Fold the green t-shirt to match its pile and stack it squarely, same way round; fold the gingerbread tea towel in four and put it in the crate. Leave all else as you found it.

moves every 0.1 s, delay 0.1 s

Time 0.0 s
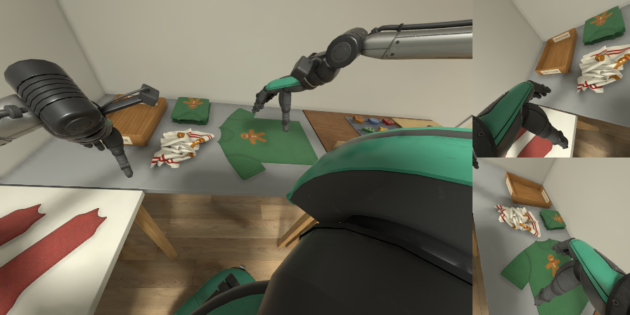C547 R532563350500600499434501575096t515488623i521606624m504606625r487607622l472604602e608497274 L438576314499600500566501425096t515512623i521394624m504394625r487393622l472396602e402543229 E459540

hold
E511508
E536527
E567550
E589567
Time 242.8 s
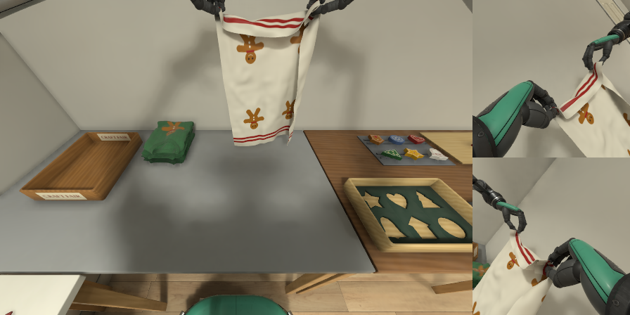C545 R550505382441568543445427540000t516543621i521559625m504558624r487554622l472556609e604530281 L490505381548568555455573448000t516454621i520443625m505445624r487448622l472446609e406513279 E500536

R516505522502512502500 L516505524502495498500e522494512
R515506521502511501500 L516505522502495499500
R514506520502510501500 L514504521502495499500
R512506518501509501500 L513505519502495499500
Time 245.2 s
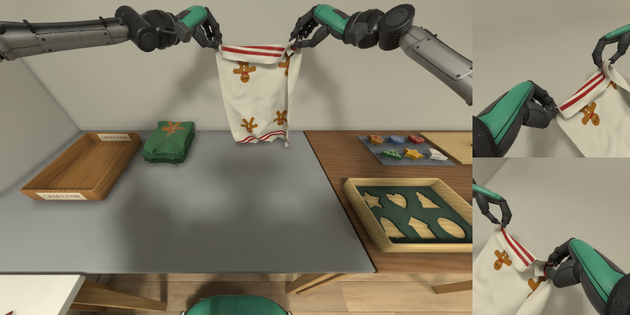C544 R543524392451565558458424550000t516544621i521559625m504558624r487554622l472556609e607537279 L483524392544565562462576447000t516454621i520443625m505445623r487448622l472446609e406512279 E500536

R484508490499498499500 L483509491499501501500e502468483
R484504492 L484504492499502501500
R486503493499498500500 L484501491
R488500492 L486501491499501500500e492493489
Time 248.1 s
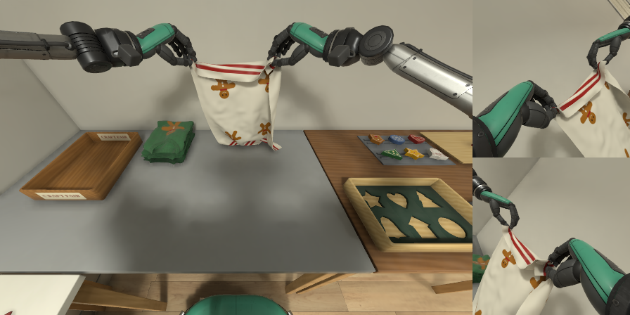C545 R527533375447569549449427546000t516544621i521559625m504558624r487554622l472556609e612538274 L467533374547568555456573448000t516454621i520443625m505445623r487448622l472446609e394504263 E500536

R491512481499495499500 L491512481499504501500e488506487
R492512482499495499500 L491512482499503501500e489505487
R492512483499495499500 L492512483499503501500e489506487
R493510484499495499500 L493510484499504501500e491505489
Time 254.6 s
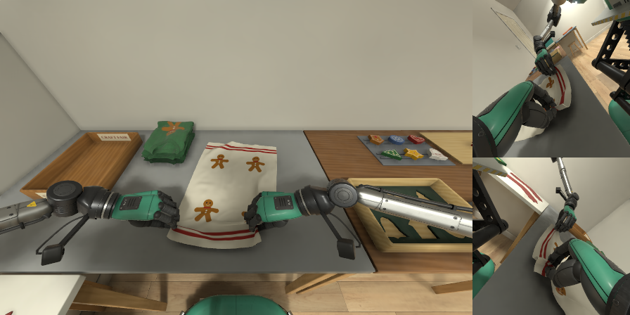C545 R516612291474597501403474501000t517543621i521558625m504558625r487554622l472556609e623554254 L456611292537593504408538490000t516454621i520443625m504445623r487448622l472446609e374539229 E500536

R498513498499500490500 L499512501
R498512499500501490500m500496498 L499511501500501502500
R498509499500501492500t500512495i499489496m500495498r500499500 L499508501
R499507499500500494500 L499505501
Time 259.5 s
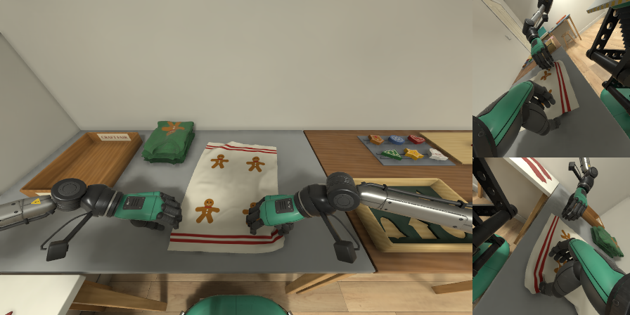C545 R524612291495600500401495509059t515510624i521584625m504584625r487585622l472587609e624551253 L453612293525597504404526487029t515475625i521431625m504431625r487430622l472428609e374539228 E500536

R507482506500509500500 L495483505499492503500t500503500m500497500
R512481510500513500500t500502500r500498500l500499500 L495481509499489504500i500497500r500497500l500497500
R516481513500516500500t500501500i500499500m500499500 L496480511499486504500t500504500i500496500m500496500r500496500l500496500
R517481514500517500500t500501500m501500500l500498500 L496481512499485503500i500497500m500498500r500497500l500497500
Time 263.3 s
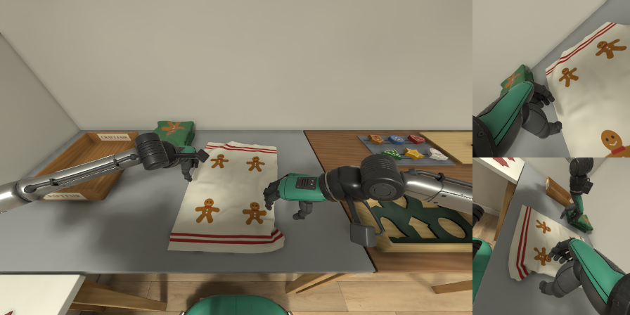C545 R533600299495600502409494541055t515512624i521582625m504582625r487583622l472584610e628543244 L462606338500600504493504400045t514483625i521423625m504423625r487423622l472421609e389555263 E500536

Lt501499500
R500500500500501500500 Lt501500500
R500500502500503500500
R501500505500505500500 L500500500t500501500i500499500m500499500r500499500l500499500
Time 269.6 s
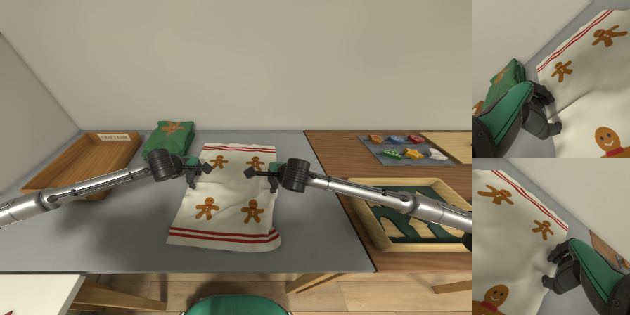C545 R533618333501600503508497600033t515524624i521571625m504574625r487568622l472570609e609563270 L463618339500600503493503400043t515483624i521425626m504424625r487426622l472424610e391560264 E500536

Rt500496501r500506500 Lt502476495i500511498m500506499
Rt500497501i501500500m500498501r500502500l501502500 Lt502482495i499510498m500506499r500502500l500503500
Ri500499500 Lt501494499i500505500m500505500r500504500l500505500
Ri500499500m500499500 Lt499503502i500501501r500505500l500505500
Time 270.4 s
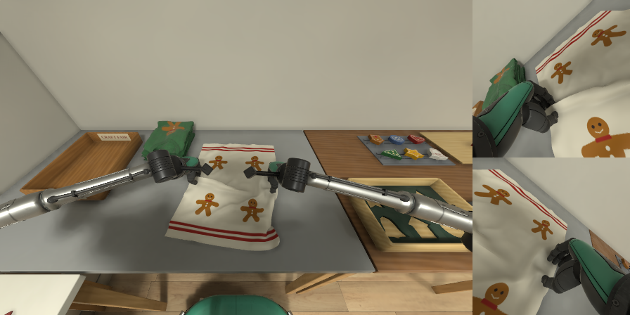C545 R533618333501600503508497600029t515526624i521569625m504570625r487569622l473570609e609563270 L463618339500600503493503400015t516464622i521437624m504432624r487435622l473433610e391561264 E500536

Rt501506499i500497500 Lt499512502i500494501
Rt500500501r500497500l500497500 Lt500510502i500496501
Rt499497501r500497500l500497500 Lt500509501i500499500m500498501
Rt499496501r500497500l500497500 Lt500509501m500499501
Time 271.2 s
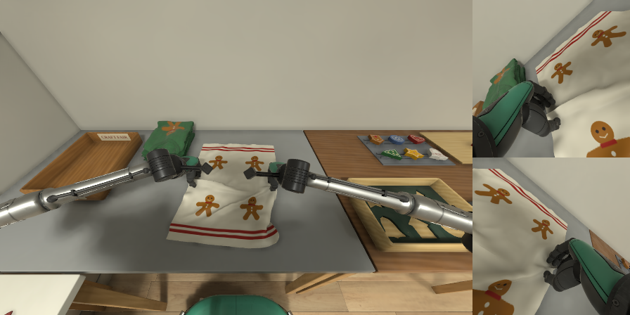C545 R533619333501600503508496600019t515533623i521566625m504567625r487564622l472566609e609563270 L463618338500600503493503400023t515471623i521434625m504431625r487434622l473432610e391560264 E500536

Rt500492501i500501500 Lt501487496m500504499r500501500l500501500
Rt500492501 Lt500498500i500501500m500502500r500502500l500502500
Rt500494502i500498500m500499500r500498500l500499500 Lt499503502m500501501r500503500l500503500
Rt500497501l500498500 Lt499505502i500499501m500500501
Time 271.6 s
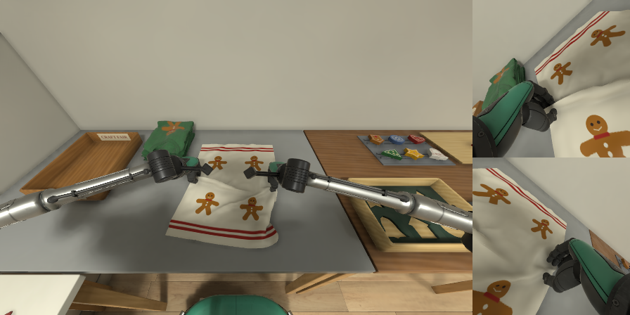C545 R533618333501600503508497600024t515528624i521568626m504567625r487569622l472571609e609563270 L463619338500600503493503400004t517457620i521440623m504435623r487436622l472434610e391561263 E500536

Rt500505499i500496499m500498499r500494500l500494500 Lt499506502r500503500l500503500
Rt501512497i500493498m500496499r500494500l500493500 Lt499505502i500499501m500500501
Rt502519494i500490497m500495498 Lt500501501i500500501
Rt502517494i499491497m500495498
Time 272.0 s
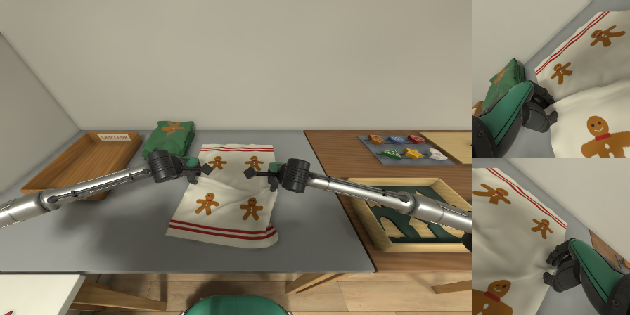C545 R533619332501600503508497600012t516536622i521562624m504564624r487562622l472564609e609563270 L463618339500600503493503400010t515462622i521439624m504436624r487439622l472437610e391560263 E500536

Rt501510496m500496499r500498500l500498500 Lm500501500r500501500l500501500
Rt500502500i500497500m500499501 Lt500502500r500502500l500502500
Rt501506498i500495499m500498500r500498500 Lt500498499i500501499m500502500
Rt501507498i500494499m500498500r500498500l500498500 Lt500495499i500503499
Rt501509497i500493498m500497500r500497500l500498500 Lt501489496i500506498m500503499
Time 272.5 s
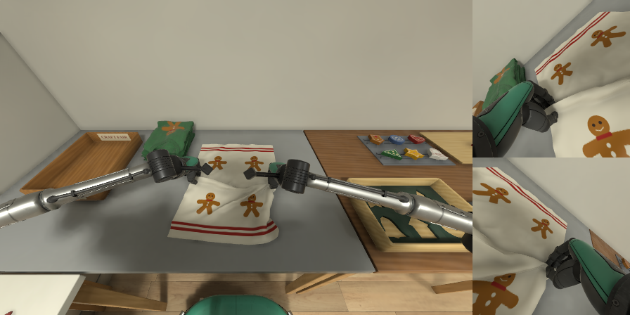C545 R533619332501600503508497600000t516544620i521558624m504560623r487559622l472561609e609563270 L463618338500600503493503400008t516462622i521440624m504437624r487441622l472439610e391560263 E500536

Rt501510497i500492498m500497500l500498500 Lt502486495i500507498m500504499
Rt501510496i500491497m500497499r500498500l500498500 Lt501487495i500507498
Rt501511496i499490497m500497499r500498500l500498500 Lr500501500l500501500
Rr500498500l500498500 Li499508498m500502500
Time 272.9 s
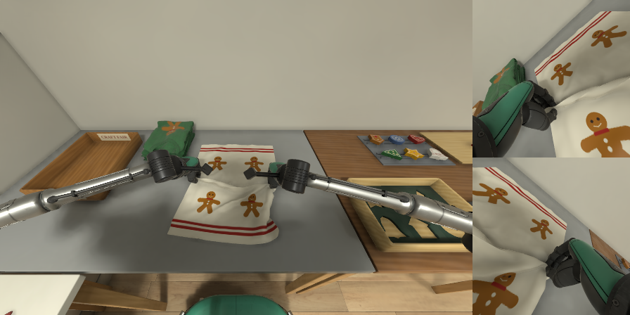C545 R533619333501600503508496600000t516544621i521558625m504556623r487556622l472558609e609563270 L463619338500600503493503400000t516456621i521442624m504441623r487442622l472440610e391561263 E500536

Rm500497500 Lt501488496m500503500r500502500l500502500
Rt501512495i499489497r500498500l501498500 Lt501488495
Ri500489496m500497499 Lt501487494i500509497m500504499r500502500l500502500
Rt502513495i500488496m500497499l500498500 Lt501487494i500510497
Rm500497499r500499500
Rt501514494m500497499 Lt501486494r500501500
Ri499487496m500497499r500499500l500499500 Lm500504499l500501500
Rt501514494r500499500
Ri499487495m500496499r500499500 Lr500501500
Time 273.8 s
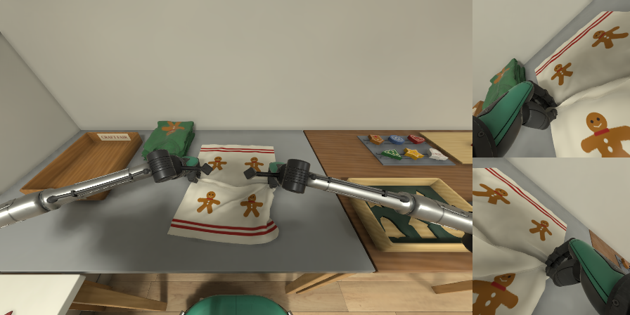C545 R533619333501600504508496600000t516544622i522557625m504554624r487552622l472554609e609563270 L463618339501600503493503400000t516457622i521443625m504442624r487446622l472443610e391560263 E500536

Rt502515494r500499500l500499500 Lt501485494i499511497
Rr500499500
Li500511496m500504498l500501500
Rt502515493i498487495m501496498r500499500 Lt501484493m500505498r500501500l500502500
Rl500499500
Lt501484493
L500502500
Li498512496
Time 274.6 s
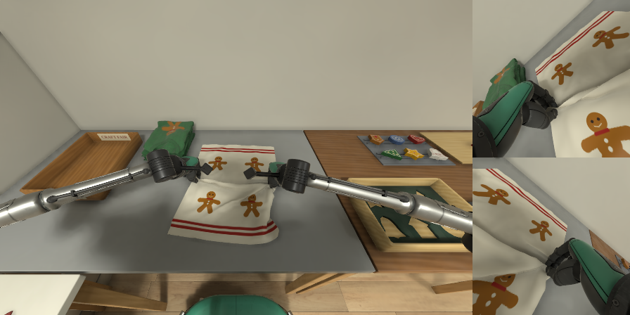C545 R533619333501600504507496600000t515545622i521557626m504554624r487551622l472552609e609563270 L463618339501600503493503400000t517457622i521443625m504444624r487447622l472445610e391560263 E500536

R500500500 L500500500
R500498500 L500498500
R500493500 L500494500r500501500
R500488500501500500500 L500488500501500501500
R500484500 L500483500t502483493
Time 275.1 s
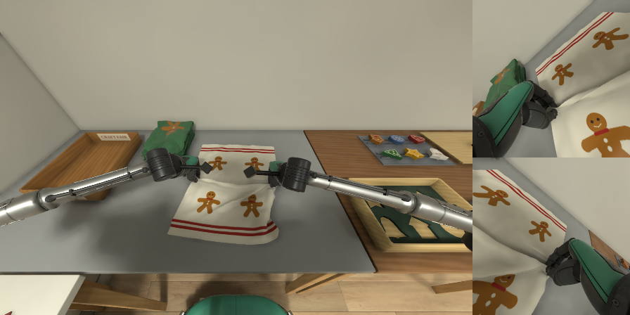C545 R533616332501600504507496600000t515545622i521557626m504554624r487551622l472552609e609562270 L463616338500600503493503400000t516457622i520443625m504445624r487447622l472445610e391560263 E500536

R500482499501500500500 L500481500501500500500
R500480499501500500500 L500481500501501499500
R500480500 L500480500501501500500i500513495l500501500
R499481500501500500500 L501481499501500500500m501504499
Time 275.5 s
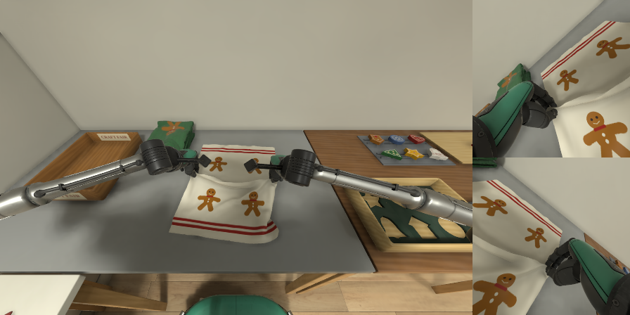C545 R533608332501600505508495600000t515545622i521557626m504554624r487551622l472552609e610560270 L463608338500600505492505400000t516456623i521442626m504444624r487448622l472446610e390557263 E500536

R499483500 L501483499e498492501
R500487500501500500500 L500487500501500500500
R500491500 L500491500t501483492r500501500
R500495499 L500495500
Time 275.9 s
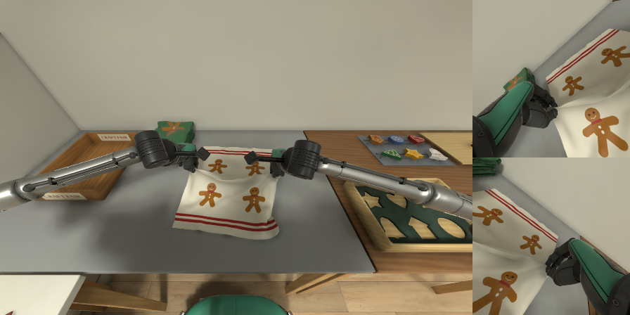C545 R533603333501600507508493599000t515545622i521557626m504554624r487551622l472552609e610559271 L463603339500600506492506401000t517456623i522442626m504445624r487448622l472446610e389555264 E500536

L500497500
R500499500
hold
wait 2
R500497500 L500497500
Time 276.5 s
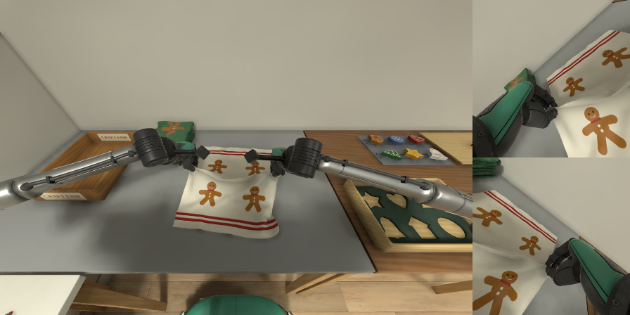C545 R533602333501600507508493599000t515545622i521557626m504554624r487551622l472552609e610559271 L463602338500600506492506401000t517456623i522442626m504445624r487449622l472446610e389555264 E500536

R500493500 L500493500501500500500
R500487500501500500500e501493502 L500487500
R500483499e501491503 L500483500501500500500
R501478499502500500500 L500478500501500500500
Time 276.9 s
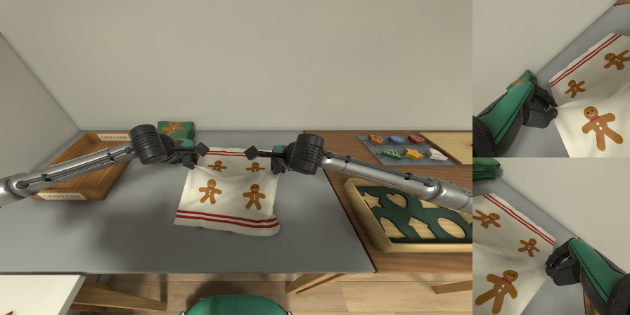C545 R533597333501600507508492599000t515545622i521557626m504554624r487551622l472552609e610556272 L463597339500600508492508401000t517456623i522442626m504445624r487449622l472446610e389554264 E500536

R501475500 L500475500501501500500
R500472500502500499500 L500472500502501500500
R500470499502501499500 L500471500
R500470499 L500470500502500500500
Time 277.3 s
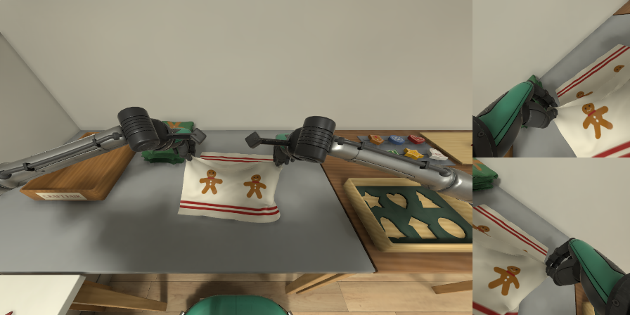C545 R533586333501599511508489599000t515545622i521557626m504554624r487551622l472552609e610553273 L463586339501599510492510401000t517456623i522442626m504445624r487449622l472446610e388550264 E500536

R500471500502500500500 L500470500502501500500
R500472500502500500500 L500472500502501500500e499488502
R501474500502501500500 L500474501502501499500
R501475500502501500500 L501476503502501499500
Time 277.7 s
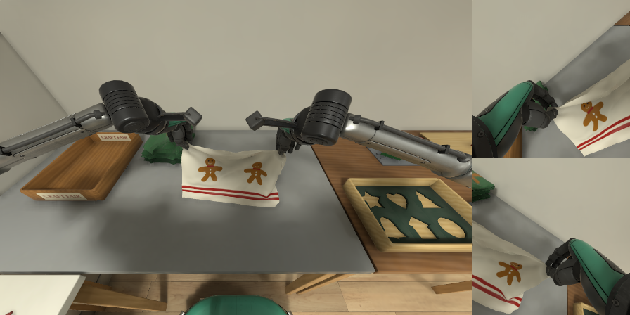C545 R533574333501599513509487599000t515545622i521557626m504554624r487551622l472552609e610550275 L463574339501599513491513401000t517456623i522442626m504445624r487449622l472446610e388546265 E500536

R502477500503501499500 L501477505503502500500
R502476501503502499500e498488505 L503476507503503500500
R503475502503502499500 L504475509504503499500
R503475502504502500500 L505475511504504499500
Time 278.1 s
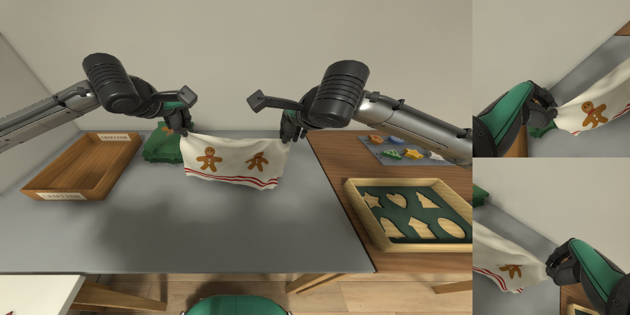C545 R534564334503598517511482598000t515545622i521557626m504554624r487551622l472552609e609545277 L464564342502598517487518402000t517456623i522442626m504445624r487449622l472446610e389544267 E500536

R503477502504503500500 L504476512504504499500
R503479502503503499500 L504479511503504499500
R502483502503502499500 L504483510503503500500
R502487501 L503487508503502500500
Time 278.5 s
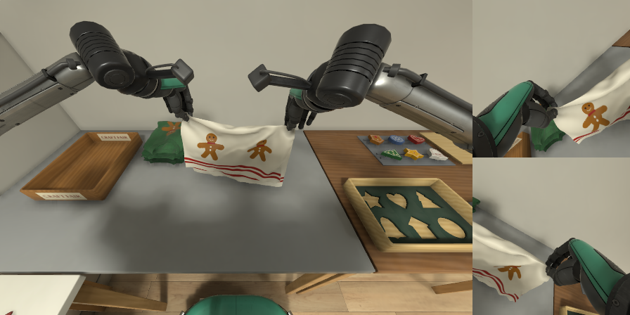C545 R535556335504597522514477596000t515545622i521557626m504554624r487551622l472552609e608542278 L466556347504598522482522404000t517456623i522442626m504445624r487449622l472446610e391542270 E500536

R502492500501501500500 L503491505502502499500
R501495500501501500500 L501495502
hold
hold
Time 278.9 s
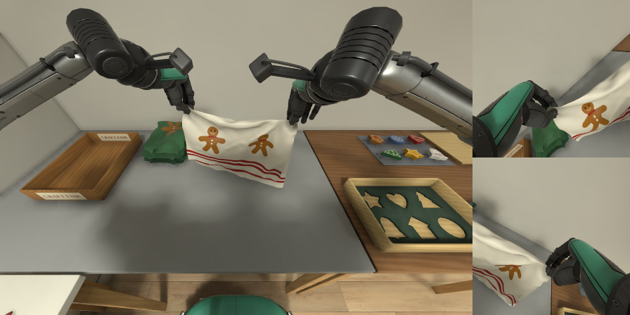C545 R536553335504597524515476596000t515545622i521557626m504554624r487551622l472552609e608542278 L467553349505597523481524405000t517456623i522442626m504445624r487449622l472446610e392542271 E500536

hold
hold
hold
hold
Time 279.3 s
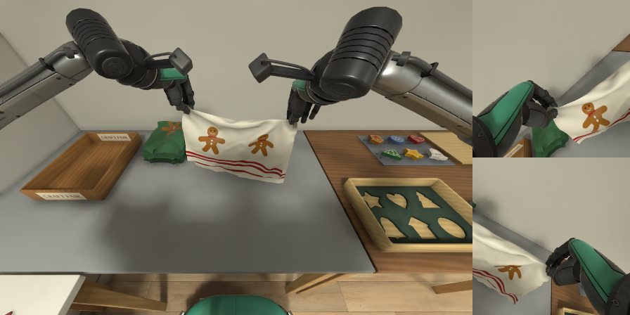C545 R536553335504597524515476596000t515545622i521557626m504554624r487551622l472552609e608542278 L467553349505597523481524405000t517456623i522442626m504445624r487449622l472446610e392542271 E500536

hold
hold
hold
hold
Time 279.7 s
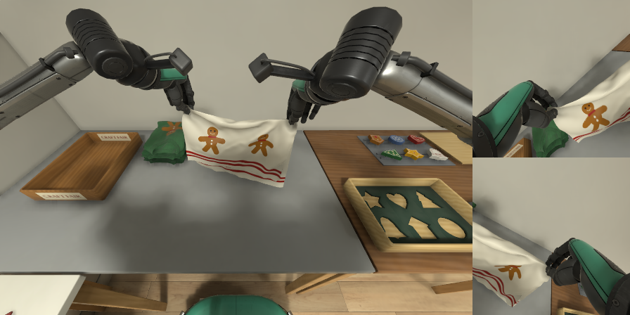C545 R536553335504597524515476596000t515545622i521557626m504554624r487551622l472552609e608542278 L467553349505597523481524405000t517456623i522442626m504445624r487449622l472446610e392542271 E500536

hold
hold
hold
hold
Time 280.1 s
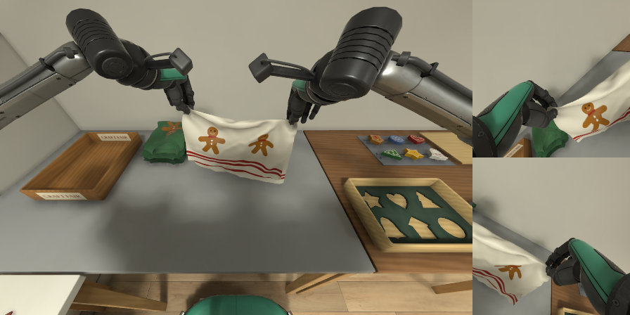C545 R536553335504597524515476596000t515545622i521557626m504554624r487551622l472552609e608542278 L467553349505597523481524405000t517456623i522442626m504445624r487449622l472446610e392542271 E500536

hold
hold
hold
hold
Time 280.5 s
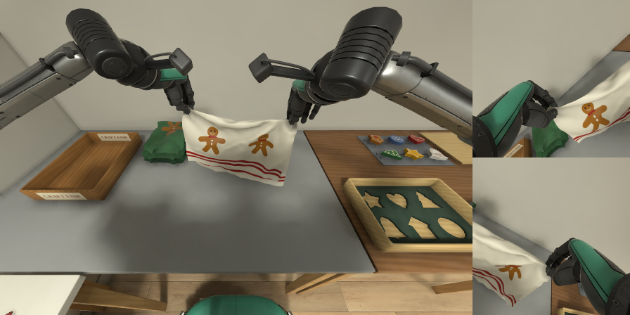C545 R536553335504597524515476596000t515545622i521557626m504554624r487551622l472552609e608542278 L467553349505597523481524405000t517456623i522442626m504445624r487449622l472446610e392542271 E500536

hold
hold
hold
hold
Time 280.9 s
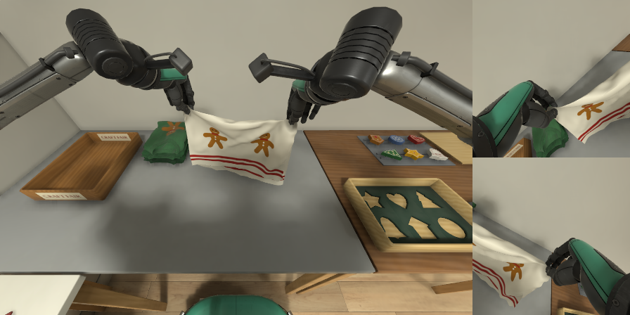C545 R536553335504597524515476596000t515545622i521557626m504554624r487551622l472552609e608542278 L467553349505597523481524405000t517456623i522442626m504445624r487449622l472446610e392542271 E500536

hold
hold
hold
hold
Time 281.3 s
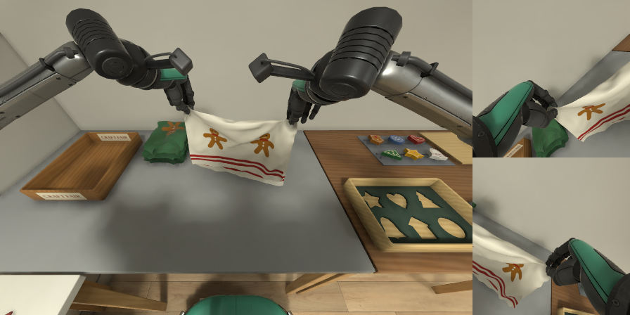C545 R536553335504597524515476596000t515545622i521557626m504554624r487551622l472552609e608542278 L467553349505597523481524405000t517456623i522442626m504445624r487449622l472446610e392542271 E500536

hold
hold
hold
hold
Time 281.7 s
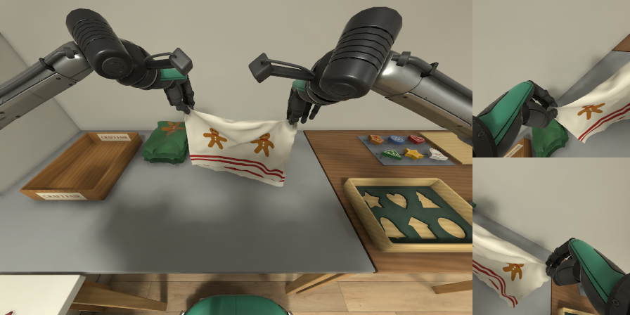C545 R536553335504597524515476596000t515545622i521557626m504554624r487551622l472552609e608542278 L467553349505597523481524405000t517456623i522442626m504445624r487449622l472446610e392542271 E500536

hold
hold
hold
hold
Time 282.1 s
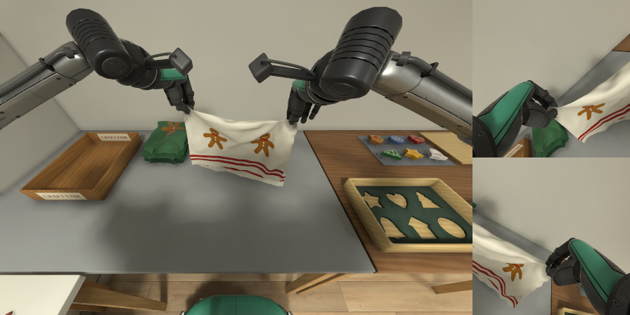C545 R536553335504597524515476596000t515545622i521557626m504554624r487551622l472552609e608542278 L467553349505597523481524405000t517456623i522442626m504445624r487449622l472446610e392542271 E500536

hold
hold
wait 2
R502500501500501500500 L502499503
R504499503 L505499507501501500500
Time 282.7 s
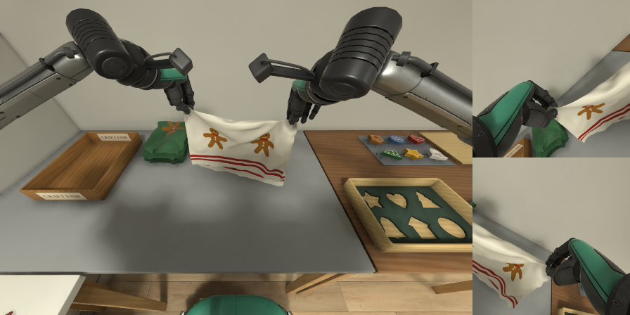C545 R536553335504597524516476596000t515545622i521557626m504554624r487551622l472552609e608542278 L467553349505597523481524405000t517456623i522442626m504445624r487449622l472446610e392542271 E500536

R507499506500502500500 L509499512501503500500
R510499509500503500500 L512499518502504500500
R512499511500504500500 L516498523503505499500e513498513
R514498512500505500500 L519498526503506499500
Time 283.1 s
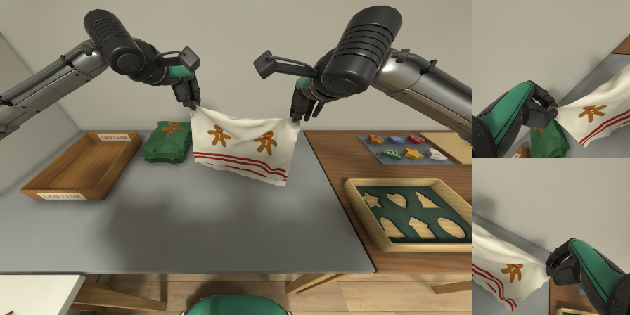C545 R540553339505597523520476595000t515545622i521557626m504554624r487551622l472552609e609542278 L471553357507597525476526407000t517456623i522442626m504445624r487449622l472446610e396542276 E500536

R516497513500505500500 L521498528503507499500
R517498514500505500500 L522498530503507499500
R516498515500505500500 L522498531504507498500
R516499515501505500500 L522498531504508498500
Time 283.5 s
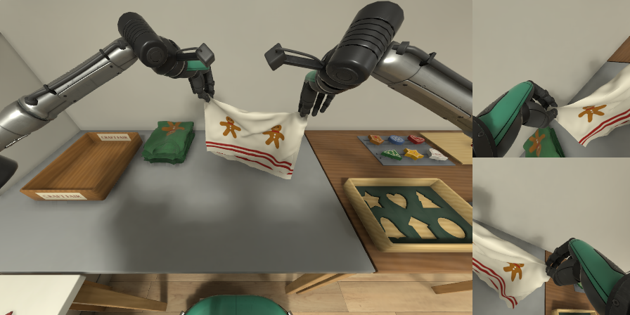C545 R546552345507597522527477593000t515545622i521557626m504554624r487551622l472552609e610541277 L480552369510595528467530410000t517456623i522442626m504445624r487449622l472446610e405542283 E500536

R514499514501505500500 L521499529504507498500
R514499512500505500500 L520499527503506499500
R513499511500504500500e501496499 L520500526503506499500
R513500511500504500500 L520500526504507498500
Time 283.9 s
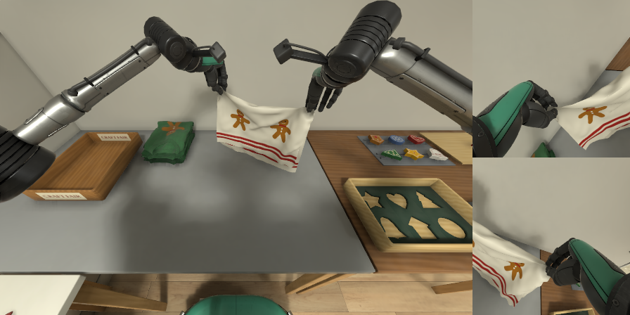C545 R552552350508597522533476591000t515545622i521557626m504554624r487551622l472552609e610541276 L489552381514594530459533415000t517456623i522442626m504445624r487449622l472446610e415542289 E500536

R513501512501504500500 L521501526504507497500
R513502513500504500500 L522502527504507497500
R513503512500504500500 L522502528504507497500
R512503511500504500500 L522502527504507498500
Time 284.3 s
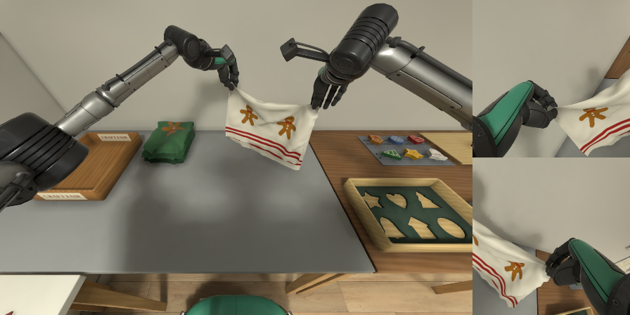C545 R558553356509597522538476589000t515545622i521557626m504554624r487551622l472552609e610541276 L498554393521592532451538422000t517456622i522442626m504445624r487449622l472446610e428542294 E500536

R511504510501504500500 L520503524504507498500
R509504509501504500500 L517504520504506498500
R507505506 L512505515503504498500
R503505503500501500500 L507505509
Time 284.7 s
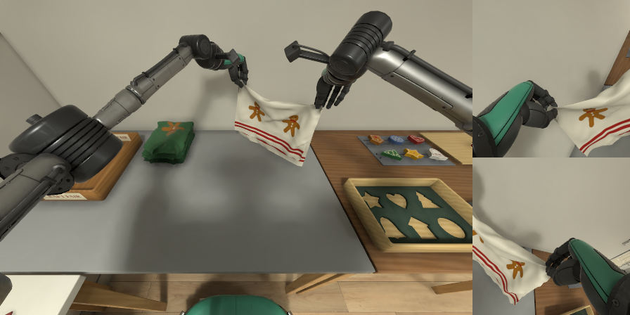C545 R561555359510597522543476587000t516547621i520553624m504555624r487551622l472552609e610542276 L505556402526591534445542428000t517456622i522442626m504445624r487449622l472446610e440541296 E500536

R500507499 L501508501501501499500
R495511494499500500500 L496510495
R491515488 L490515489e475513496
R488518485498499500500 L487518485
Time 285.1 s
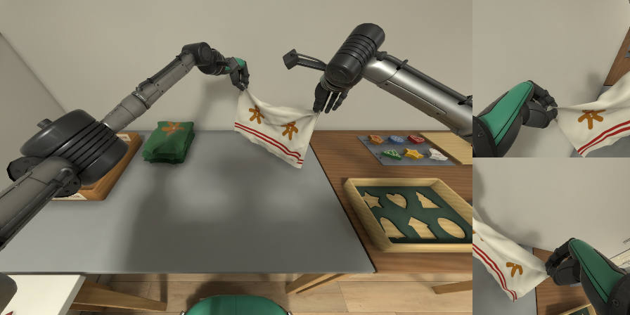C545 R560560357510597521543477587000t516547621i520554625m504555624r487551622l472552609e610544276 L504560400527590535445544429000t517456622i522442626m504445624r487449622l472446610e437544295 E500536

R487520483498499501500 L485521482
R486520482498499501500e502504497 L486520482
R486521481498499501500 L486521481
R485522481 L485522480
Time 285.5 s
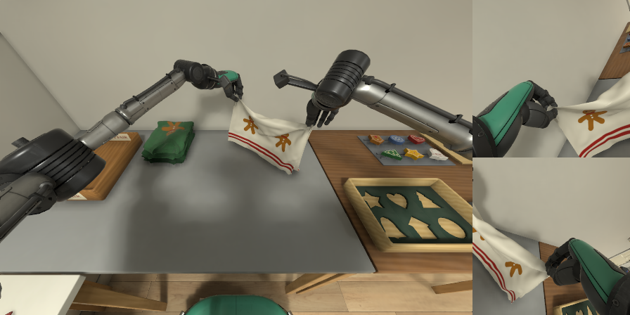C545 R555568350509598519542479589000t516547621i520554625m504555624r487551622l472552609e611546274 L498568393527590535445544429000t517456622i522442626m504445624r487449622l472446610e425551291 E500536

R483524479498500501500 L483524479
R482525478498499501500 L482526478
R482525477498499501500 L481526477
R482525478498499500500 L482525478
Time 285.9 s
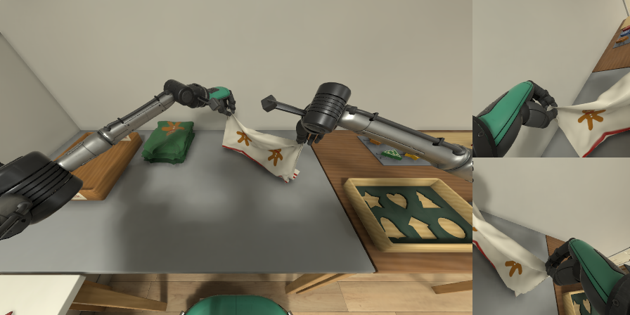C545 R548579341508598517541482589000t516547621i520554625m504555624r487551622l472552609e610551274 L491579383527590535445544429000t517456622i522442626m504445624r487449622l472446610e413558284 E500536

R484522480498500500500 L484522480500499500500
R487520482498500501500 L486520482
R490515487 L490514487
R493509491 L494509492
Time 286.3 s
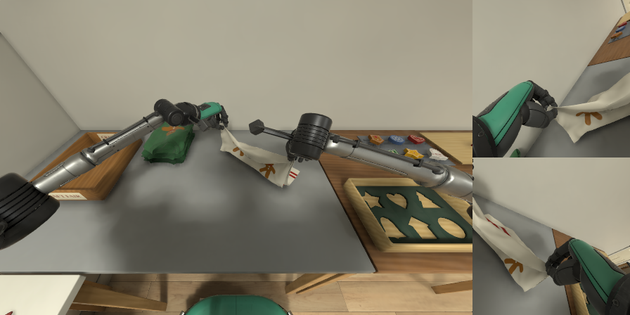C545 R542587333507599515541484590000t516547621i520554625m504555624r487551622l472552609e609555274 L485587376527590535446544428000t517456622i522442626m504445624r487449622l472446610e406562277 E500536

R497504496499500500500 L497504496
hold
L500500499499501500500
hold
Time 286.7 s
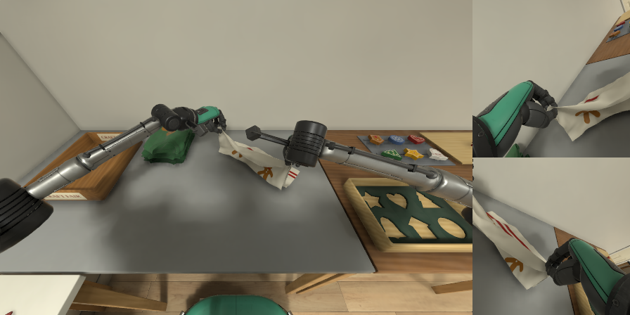C545 R541588332507599514541485590000t516547621i520554625m504555624r487551622l472552609e608556275 L485589375527590535445544428000t517456622i522442626m504445624r487449622l472446610e405562276 E500536

L500499500
hold
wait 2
R498502497 L498502498e497498499
R496505494e499499501 L496505495e494498496
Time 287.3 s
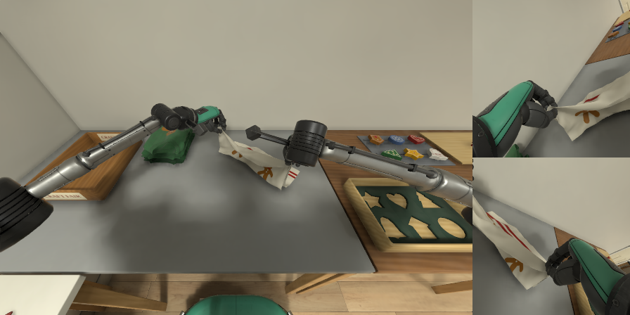C545 R541588332507599514541485590000t516547621i520554625m504555624r487551622l472552609e608556275 L485588375527590534445543428000t517456622i522442626m504445624r487449622l472446610e404562276 E500536

R493509490499499500500 L493509490
R490512487 L490513487
R487516484498499501500 L487516484
R486517482 L485517482
